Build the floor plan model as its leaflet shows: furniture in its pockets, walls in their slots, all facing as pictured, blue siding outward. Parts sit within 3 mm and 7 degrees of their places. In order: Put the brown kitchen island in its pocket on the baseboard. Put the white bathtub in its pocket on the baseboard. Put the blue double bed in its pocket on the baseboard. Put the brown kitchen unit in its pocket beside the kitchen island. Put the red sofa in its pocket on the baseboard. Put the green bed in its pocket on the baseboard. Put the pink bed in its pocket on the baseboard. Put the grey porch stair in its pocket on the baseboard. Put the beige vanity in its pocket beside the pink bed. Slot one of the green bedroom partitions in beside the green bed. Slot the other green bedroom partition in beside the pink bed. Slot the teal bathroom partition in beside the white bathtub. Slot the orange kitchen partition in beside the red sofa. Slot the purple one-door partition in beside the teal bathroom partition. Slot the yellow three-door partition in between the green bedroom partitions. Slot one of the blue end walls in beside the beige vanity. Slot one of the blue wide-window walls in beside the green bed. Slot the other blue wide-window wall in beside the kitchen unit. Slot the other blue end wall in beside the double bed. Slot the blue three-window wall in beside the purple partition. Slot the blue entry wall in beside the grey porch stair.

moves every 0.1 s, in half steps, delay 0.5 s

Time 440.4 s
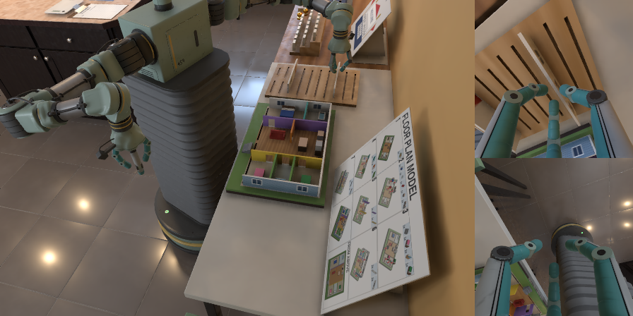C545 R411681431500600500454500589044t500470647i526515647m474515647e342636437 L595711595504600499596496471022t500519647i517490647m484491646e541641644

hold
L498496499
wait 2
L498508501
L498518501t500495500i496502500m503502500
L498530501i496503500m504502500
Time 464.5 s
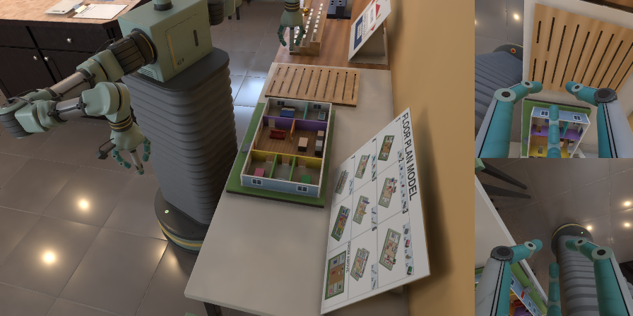C545 R411681431500600500454500589044t500470647i526515647m474515647e343636437 L543681601500600499590501543044t500530647i526485647m474485646e521633667

hold
hold
L498498501
hold
hold
hold
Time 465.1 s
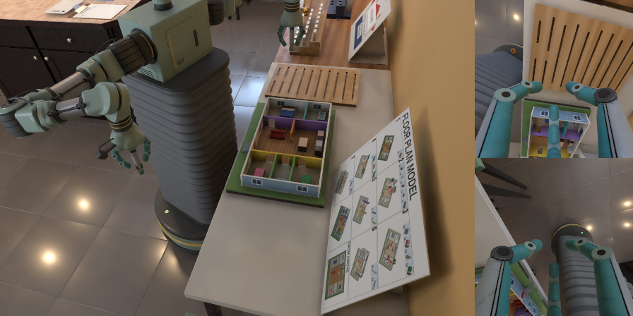C545 R411681431500600500454500589044t500470647i526515647m474515647e343636437 L543681601500600500590500543044t500530647i526485647m474485646e521633667

hold
hold
hold
hold
hold
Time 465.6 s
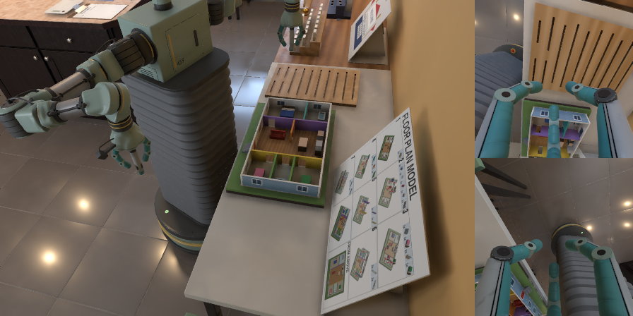C545 R411681431500600500454500589044t500470647i526515647m474515647e343636437 L543681601500600500590500543044t500530647i526485647m474485646e521633667

hold
hold
hold
hold
hold
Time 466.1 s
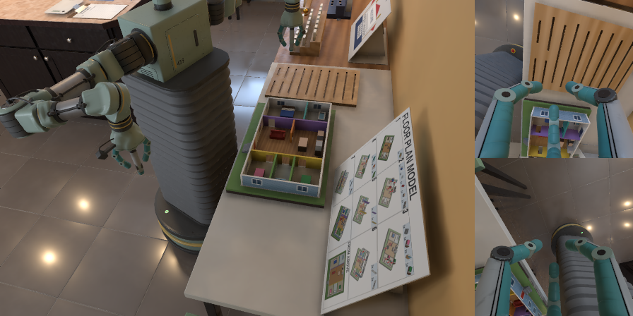C545 R411681431500600500454500589044t500470647i526515647m474515647e343636437 L543681601500600500590500543044t500530647i526485647m474485646e521633667

done
